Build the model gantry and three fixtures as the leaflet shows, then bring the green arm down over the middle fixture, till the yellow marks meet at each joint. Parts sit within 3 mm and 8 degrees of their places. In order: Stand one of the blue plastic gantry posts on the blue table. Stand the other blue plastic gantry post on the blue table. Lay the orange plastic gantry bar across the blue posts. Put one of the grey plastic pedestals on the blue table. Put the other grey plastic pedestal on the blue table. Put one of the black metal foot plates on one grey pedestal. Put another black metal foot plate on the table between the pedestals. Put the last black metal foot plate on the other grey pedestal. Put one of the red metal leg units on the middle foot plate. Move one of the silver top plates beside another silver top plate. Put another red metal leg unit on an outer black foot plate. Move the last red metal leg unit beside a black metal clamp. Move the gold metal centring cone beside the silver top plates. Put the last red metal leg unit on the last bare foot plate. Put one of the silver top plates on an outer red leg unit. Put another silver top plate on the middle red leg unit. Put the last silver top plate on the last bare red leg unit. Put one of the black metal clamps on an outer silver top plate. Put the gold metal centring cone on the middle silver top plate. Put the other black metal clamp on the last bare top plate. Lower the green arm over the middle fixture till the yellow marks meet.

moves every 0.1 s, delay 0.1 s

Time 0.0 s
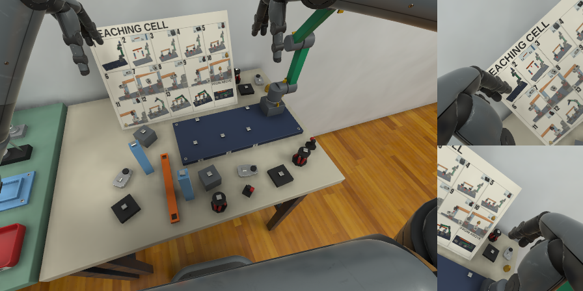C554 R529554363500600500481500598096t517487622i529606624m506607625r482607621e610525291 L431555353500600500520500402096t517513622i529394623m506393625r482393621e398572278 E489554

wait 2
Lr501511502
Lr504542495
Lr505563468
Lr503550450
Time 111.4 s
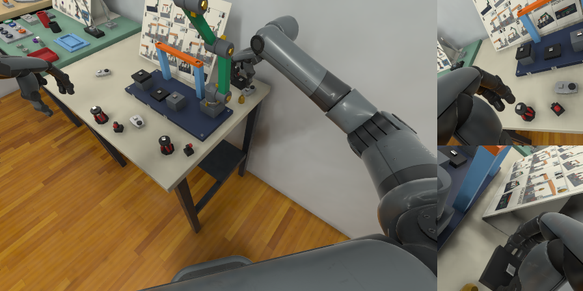C554 R522608400500600501431499572047t516513624i526577625m506577625r487542556e582576310 L401580344500600500491500400061t517492623i527414625m506414624r487460566e376523232 E489554

R516485442499512500500
R511488441499513500500
R505489440499512499500
R498490441499512499500
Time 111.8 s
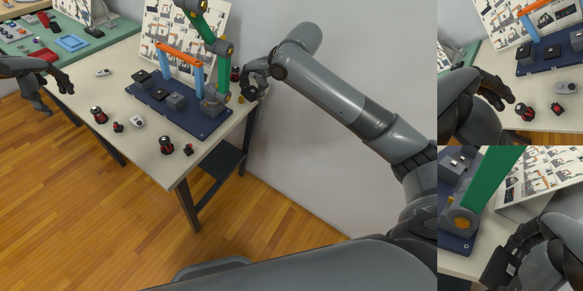C554 R528602376500600501445499583047t516513624i526577625m506577625r487542556e600579295 L401579344500600500491500400061t517492623i527414625m506414624r487460566e376523232 E489554

R485493444499511500500
R472495449499510500500
R459498459498510499500
R450500471498511499500
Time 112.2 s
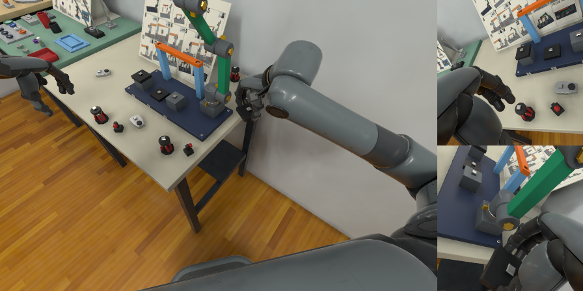C554 R520599353501600501459499591047t516513624i526577625m506577625r487542556e605582287 L401579344500600500491500400061t517492623i527414625m506414624r487460566e375523232 E489554

R445502487499512500500
R443503501500513500500
R444503515500517500500
R446503525500521500500
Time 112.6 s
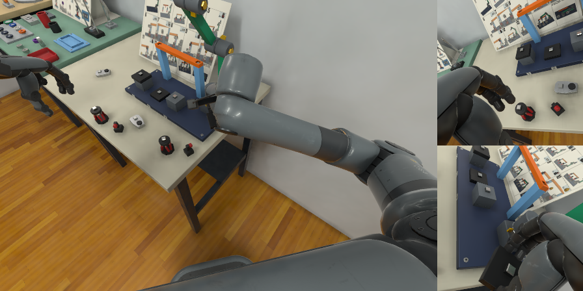C554 R497600349501600500478500597047t516513624i526577625m506577625r487542556e586587301 L401579344499600500492500400061t517492623i527414625m506414624r487460566e376523232 E489554

R450503532500525500500
R456502536500528500500e434486520
R465499539500529500500e439481515
R474498541500529501500e444478510
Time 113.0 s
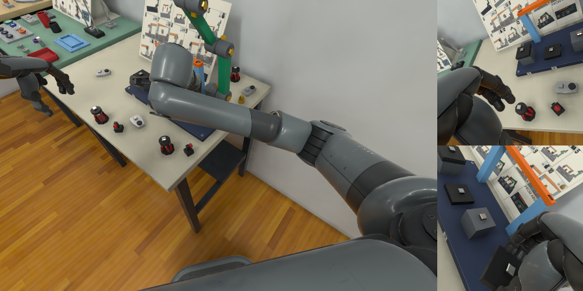C554 R476601363502600499517501599047t516513624i526577625m506577625r487542556e557584313 L401580344499600500492500400061t517492623i527414625m506414624r487460566e376523232 E489554

R482497538501528501500e452475507
R489496533501525500500e462469507
R494496525501519500500e473471506
R497496518501513501500e484477504
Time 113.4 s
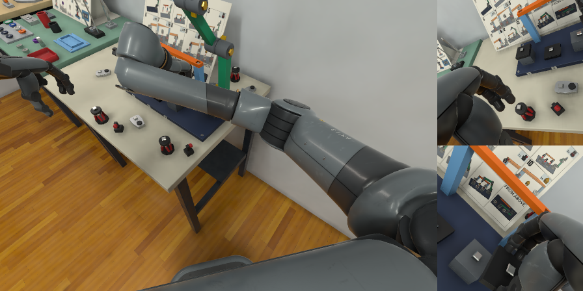C554 R469599379502600499553500585047t516513624i526577625m506577625r487542556e535573316 L401580344500600500492500400061t517492623i527414625m506414624r487460566e376523232 E489554

R499498510500507501500e492486502
hold
hold
hold
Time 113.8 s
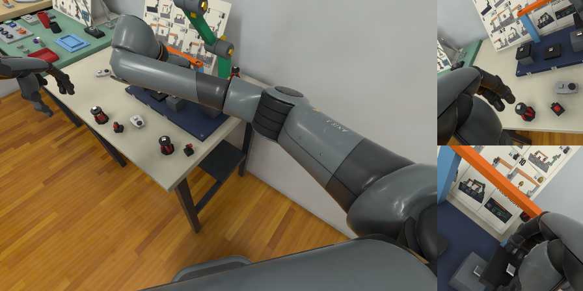C554 R468599382501600499561500580047t516513624i526577625m506577625r487542556e530566317 L401580344500600500492500400061t517492623i527414625m506414624r487460566e376523232 E489554

R496504504e496495500
R492509507500501500500e490490500
R490511508e484491498
R490511507499501500500e482494495
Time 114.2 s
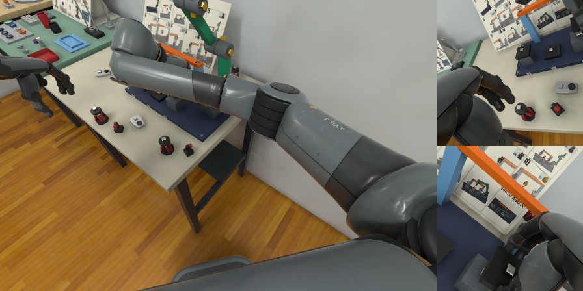C554 R466602384501600498561500579047t516513624i526577625m506577625r487542556e528564317 L401580344500600500492500400061t517492623i527414625m506414624r487460566e376523232 E489554

R493511505t505540488r500501500
R497511502
R499509501
R499506500
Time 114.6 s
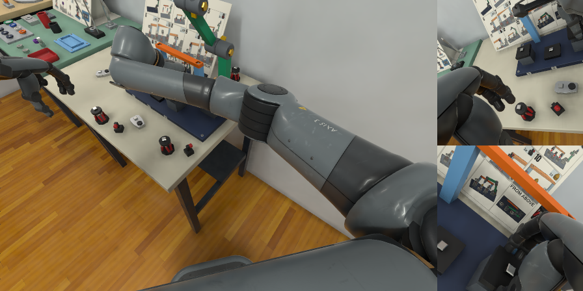C554 R463607386501600497562501579047t516513624i526577625m506577625r486543556e522563315 L401580344500600500492500400061t517492623i527414625m506414624r487460566e376523232 E489554

R500504500
R500503500
hold
hold
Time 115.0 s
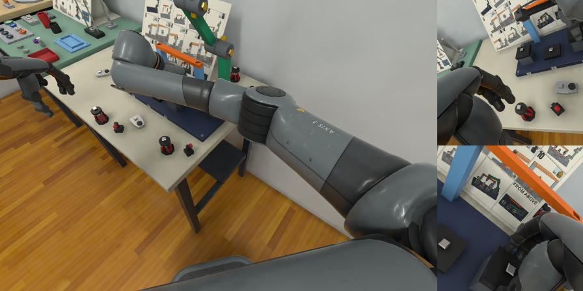C554 R463608386501600498562501579047t516513623i526577625m506577625r486543556e522564315 L401580344500600500491500400061t517492623i527414625m506414624r487460566e376523232 E489554

R500501500
hold
hold
R500501500
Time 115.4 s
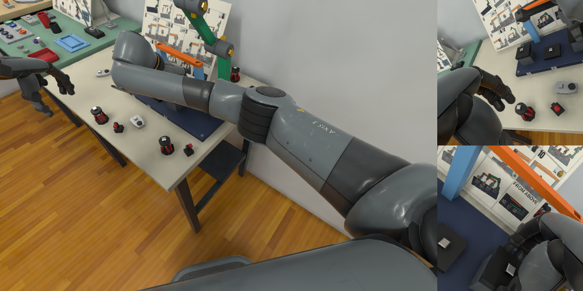C554 R463609386501600498562501579047t516513623i526577625m506577625r486543556e522564315 L401580344500600500491500400061t517492623i527414625m506414624r487460566e376523232 E489554

R500501500
hold
hold
R500502500
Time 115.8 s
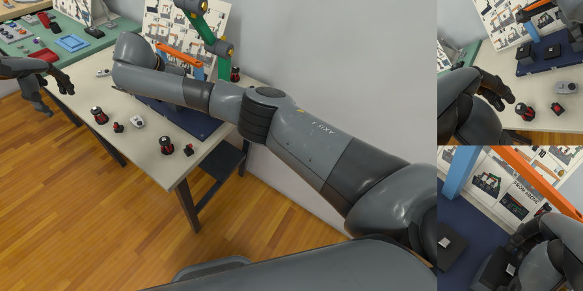C554 R463609386501600498562501579047t516513623i526577625m506577625r486543556e522564315 L401580344500600500491500400061t517492623i527414625m506414624r487460566e376523232 E489554

R500504500
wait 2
Rt504531493i499484497m500484495
R500500500t501511499i500495499m500494499
Rt500499500i500501500m500501500
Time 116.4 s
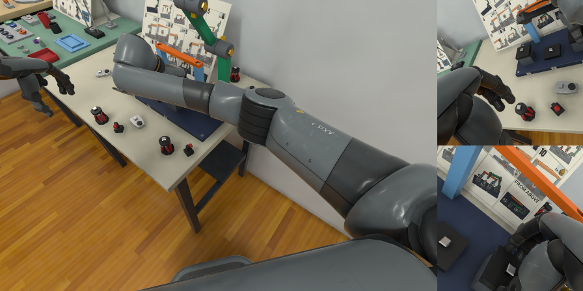C554 R463610386501600498562501579048t517512623i526577625m506577625r486543556e522564315 L401580344500600500491500400061t517492623i527414625m506414624r487460566e376523232 E489554

Rt500499500i500501500
Rt500499500i500502500m500502500
Rt500499500i500502500m500502500
Rt500496500i501505500m500505500r500499502
Rt500493500i501510500m500510500r500499505
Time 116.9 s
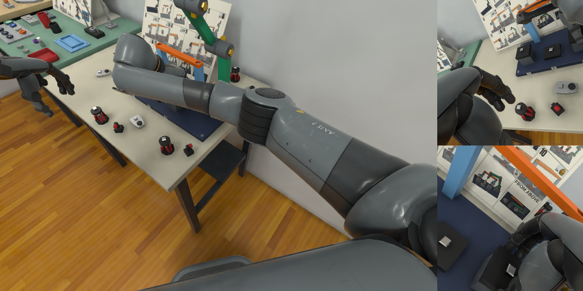C554 R463610386501600498562501579053t516509624i527580625m506579625r486543556e522565315 L401580344500600500492500400061t517492623i527414625m506414624r487460566e376523232 E489554

Rt501495500i501507500m500508500r500499505
Rt501498500r500499505
R500497500t500502500i500499500m500499500r500499505 Lt500499500i500501500m500501500
R500488500r500499504
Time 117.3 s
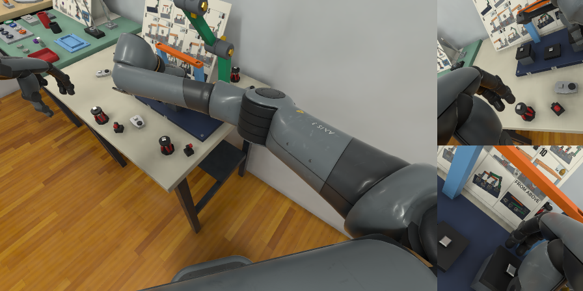C554 R463610386501600498562501579067t517504624i527588625m506588625r487541562e522564315 L401580344500600500491500400061t517492623i527414625m506414624r487460566e376523232 E489554

R500480497500499500500t500502500r500499503
R499476489500494500500e514493510
R500479480500488499500t500501500e530495512 L503501500
R508488471500482499500e545505512 L511504499500501500500
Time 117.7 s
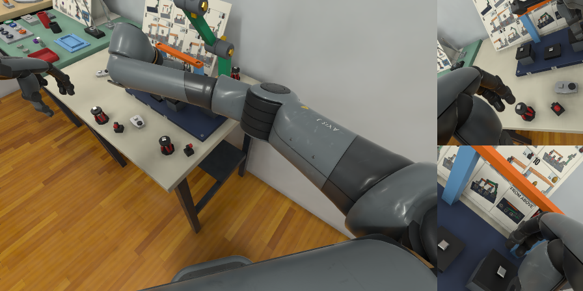C554 R463603384501600498559501581064t517506624i527587625m506587625r487540566e525562317 L401580344500600500491500400060t517492623i527415625m506415624r487460566e376523232 E489554

R517497464499477500500e555514509 L520508499500503500500
R529499460499474500500e564516505 L530512499500505500500
R538498458499473500500 L538516498500507500500e501501513
R545499458499474500500 L545519498500509500500e501502517
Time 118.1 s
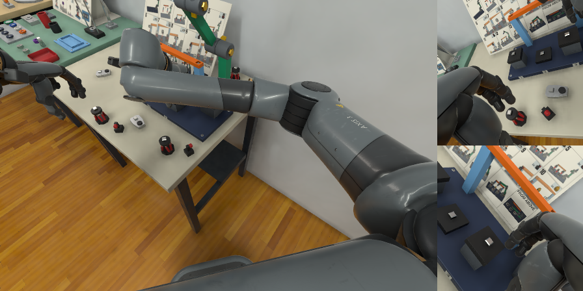C554 R469599370502600499530500595064t517506624i527587625m506587625r487540566e547566321 L409583344500600500487500401060t517492623i527415625m506415624r487460566e376523234 E489554

R549499460499477500500 L549519498500510500500e501504521
R552499464499481500500 L551521498500512500500
R555500469499484500500 L551522498500513499500
R557501480499486500500e568498462 L550522498500512499500
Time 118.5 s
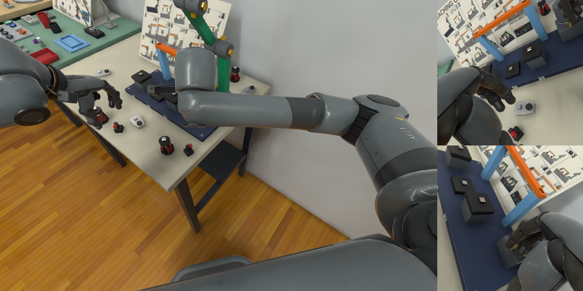C554 R490599353502600500496500600064t517506624i527587625m506587625r487540566e578570315 L430592343499600500472499404060t517492623i527415625m506415624r487460566e376525243 E489554

R558501492499489500500 L549521498501511500500
R555503510499491500500 L546519498501509500500
R550504527500492500500 L539516498500507499500e509509526
R541507541500491501500 L529513499500505499500
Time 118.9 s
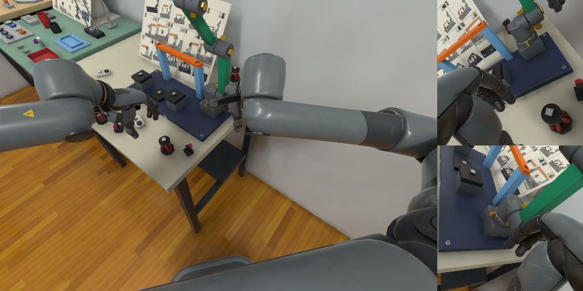C554 R514599349501600500478500598064t517506624i527587625m506587625r487540566e605565298 L451601342499600500457500410060t517492623i527415625m506415624r487460566e378531257 E489554

R532509550500490501500 L521509500500503500500
R521511556500489500500 L511505500
R511513560500487500500 L503501500
R504514561501486501500
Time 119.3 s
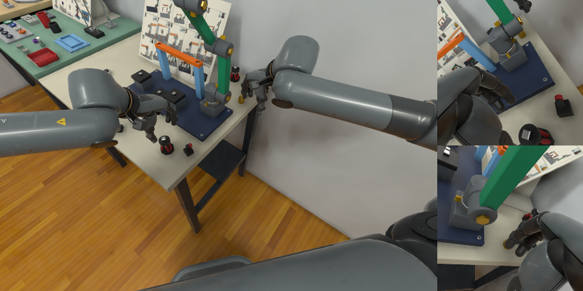C554 R528603369501600500463501593064t517506624i527587625m506587625r487540566e610561293 L461605341499600500452499412060t517492623i527415625m506415624r487460566e381533264 E489554

R500515561501485501500
R498515557501484500500
R496513551501485500500
R496510540501488500500
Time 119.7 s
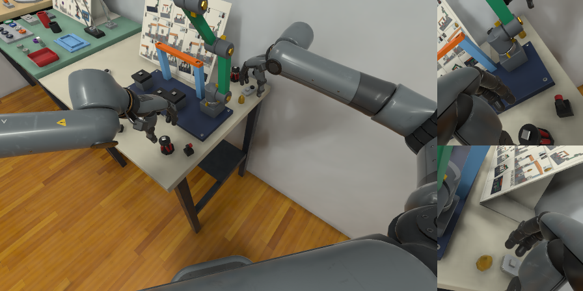C554 R530609395500600499443500582064t517506624i527587625m506587625r487540566e598565304 L461605341500600500452500412060t517492623i527415625m506415624r487460566e381533263 E489554

R497507528501492500500
R498504514501496499500
R498501504
R499500500
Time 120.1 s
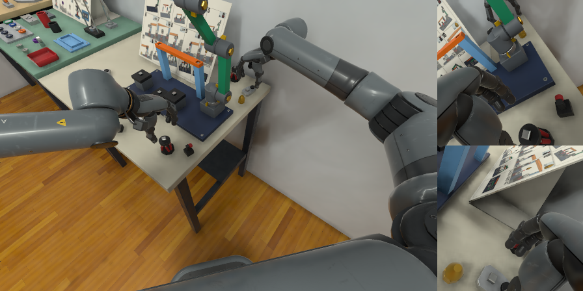C554 R529612408500600500433500574064t517506624i527587625m506587625r487540566e587565312 L461605341500600500452500412060t517492623i527415625m506415624r487460566e382533263 E489554

hold
hold
hold
L500509497
L499518495500499500500
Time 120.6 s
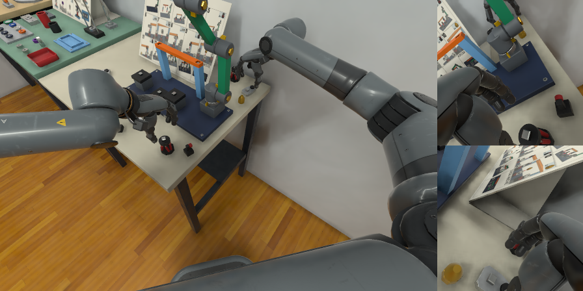C554 R529612408500600500433500574064t517506624i527587625m506587625r487540566e587565312 L461605341500600500452500412060t517492623i527415625m506415624r487460566e381533263 E489554

L499524496
L500526498501499500500
L500527499
L500526500500499499500
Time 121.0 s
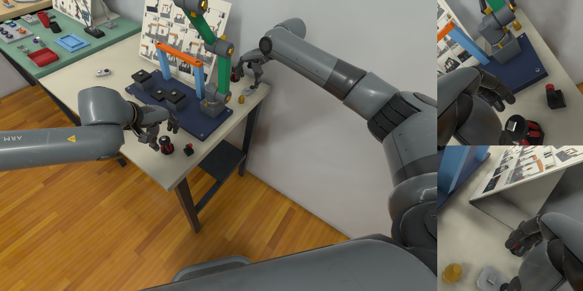C554 R529612408500600500433500574064t517506624i527587625m506587625r487540566e587565312 L461614340499600500453500412060t517492623i527415625m506415624r487460566e381539264 E489554

L500522500
L500518500500500500500
L500510500
hold
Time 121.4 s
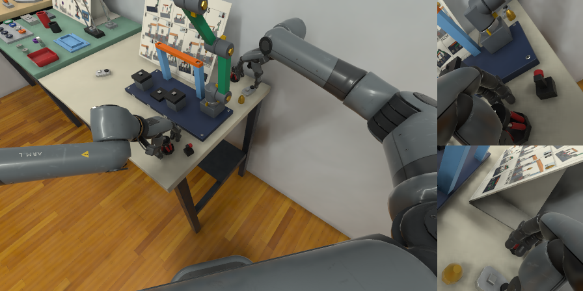C554 R529612408500600500433500574064t517506624i527587625m506587625r487540566e587565312 L461624340500600500454500411059t517492623i527415625m506415624r487460566e382546265 E489554

Lt500499500m500500501
hold
Lt500497500i500503500m500502500
Lt500494500i499505500m500505500
hold
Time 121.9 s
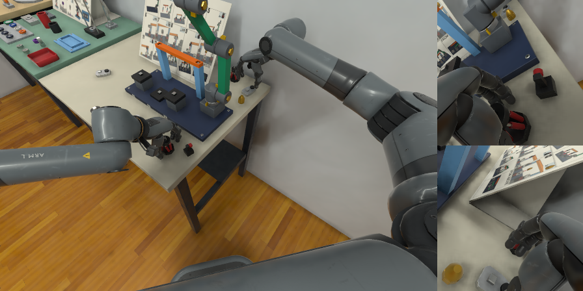C554 R529612408500600500433500574064t517506624i527587625m506587625r487540566e587565312 L461624340500600500454500411058t517492623i527417624m506416624r487460566e382546266 E489554

Li500505500m500505500
Lt500495500i500505500m500505500
Lt500495500m500505500
Lt500495500i500505500m500504500
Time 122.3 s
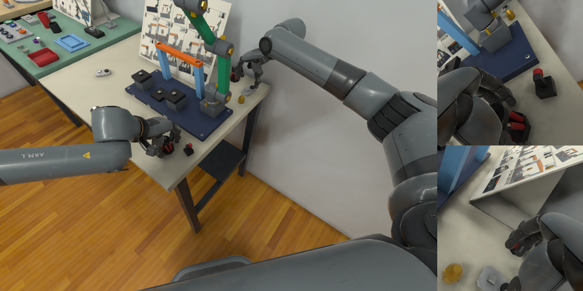C554 R529612408500600500433500574064t517506624i527587625m506587625r487540566e587565312 L461624340500600500454500411050t517488623i527420625m506423624r487460566e382546266 E489554

Lt500495500m500504500
Lt500495500i500505500m500504500
Lt500495500i500505500m500504500
Lt500495500i500505500m500504500
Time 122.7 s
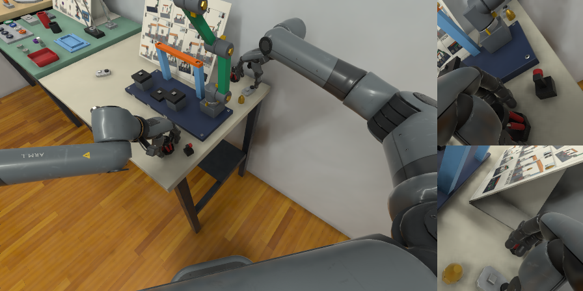C554 R529612408500600500433500574064t517506624i527587625m506587625r487540566e587565312 L461624340500600500454500411044t516486624i526423625m506428624r487460566e382546266 E489554

Lt501495500i500505500m500504500
Lt501494500i500505500m500499500
Lt501499500i500505500m500499500
Li499506500
Li499506500
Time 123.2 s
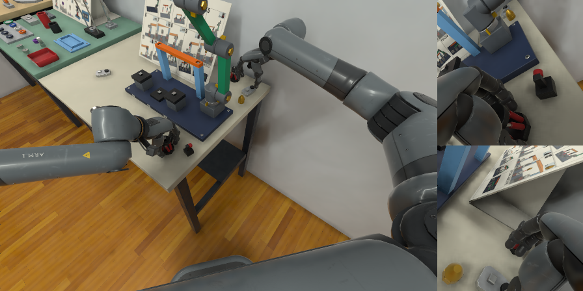C554 R529612408500600500433500574064t517506624i527587625m506587625r487540566e587565312 L461624340500600500454500411040t516485624i526428625m506429625r487460566e382546266 E489554

Li499506500
Li499507499
Li500505499
Lt501484498i499509498m500506498r500500499
Lt502470493i499515496m500513496r500500497
Lt504459487i498521493m500517493
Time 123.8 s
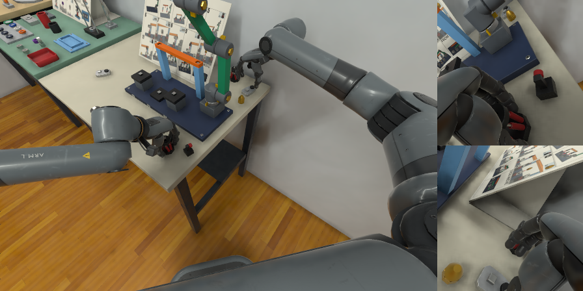C554 R529612408500600500433500574064t517506624i527587625m506587625r487540566e587565312 L461624340500600501454501411035t517483624i526431625m506430624r487460566e381546265 E489554

Lt504462487m500517493r500500497
Lt504462487i498522492m500520492r500500497
Li498522493r500500497
Lr500500497
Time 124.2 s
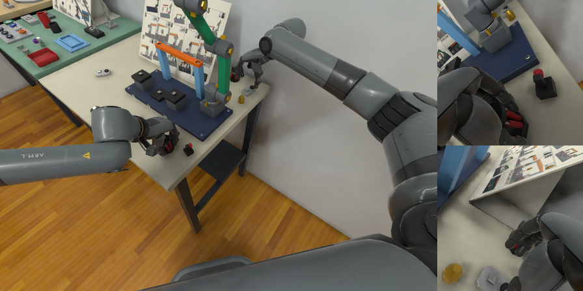C554 R529612408500600500433500574064t517506624i527587625m506587625r487540566e587565312 L461624340500600501454501411032t517480623i525433625m506430624r487460562e381546265 E489554

hold
L498502499r500499497
L495493501
L490483506499498501500
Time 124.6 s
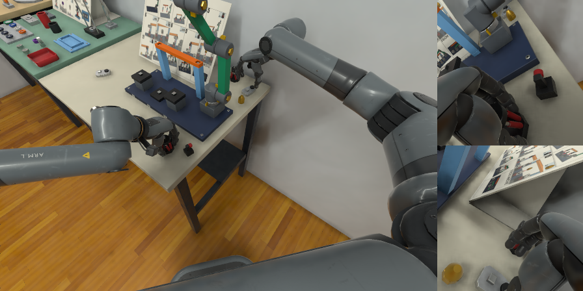C554 R529612408500600500433500574064t517506624i527587625m506587625r487540566e587565312 L461624340500600500454500411032t517481623i525433625m506431624r487459558e381546265 E489554

L479480517500495500500r500499499e498481496
L468482528500492500500t503468490i499517494m500516494
L464485540500489500500t503469491r500499499
L469486548500487500500t503465489i498519494m500517494r500499499
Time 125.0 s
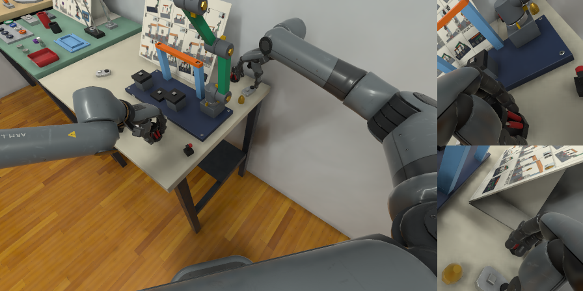C554 R529612408500600500433500574064t517506624i527587625m506587625r487540566e587565312 L450616349500600500462500407032t517481624i525433625m506431624r487458557e381540264 E489554

L480487553500485500500t504461487i498521493m500519493
L490486557500484500500e522499532
Re501497500 L496487559500484500500e529500537
L498487559500485501500m500519492
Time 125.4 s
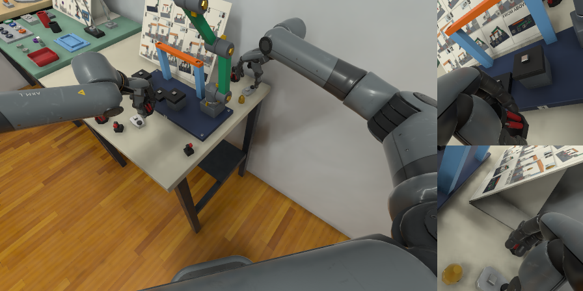C554 R529612408500600500433500574064t517506624i527587625m506587625r487540566e587565312 L442610373501600499484499401032t517481624i525433625m506431624r486457556e387538273 E489554

L499488554500487501500
L499490548501489500500
L499492537501493500500
L500494525501496501500
